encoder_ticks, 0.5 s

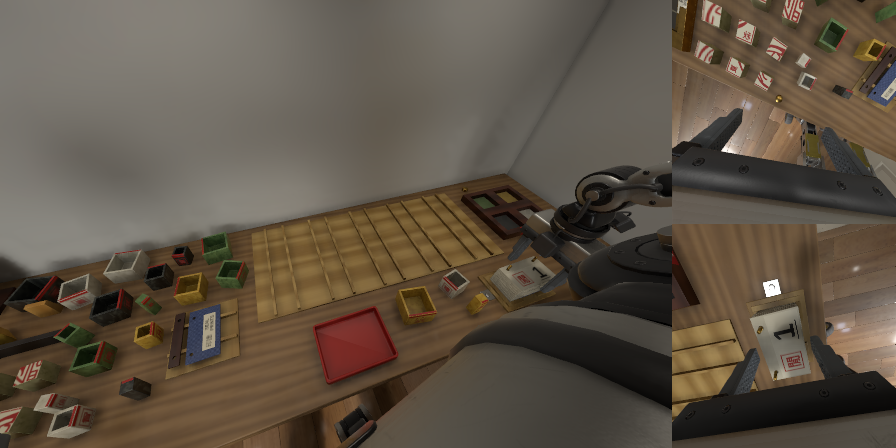R joints 44 124 -89 117 -82 45 -88, 144 -537 64, 0 0 -100, -98 22 0, 71. L joints 89 85 -89 134 90 -90 49, 300 312 154, 0 0 -100, 0 -100 0, 110. Torso joints 411. Base. Head -31 45. Camera 110 -42 486, 60 -36 -71, -52 -86 0
2549,3461,1033,3374,1117,2564,1046,71,3061,3015,1030,3574,3068,1027,2608,110,411,0,0,2048,1695,2561

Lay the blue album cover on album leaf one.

2528,3488,1125,3468,1099,2613,1146,71,3061,3013,1030,3573,3068,1027,2608,110,411,0,0,2048,1695,2561
